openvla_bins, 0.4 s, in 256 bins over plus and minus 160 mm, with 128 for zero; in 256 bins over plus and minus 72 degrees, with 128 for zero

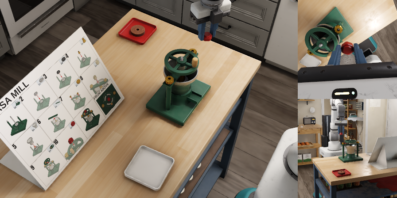R 181 -202 1281, 0 64 77, 91 -32 26, 30. Base. Camera 1116, 0 -64 -77

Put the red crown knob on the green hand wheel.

76 159 117 128 105 101 41 128 128 128
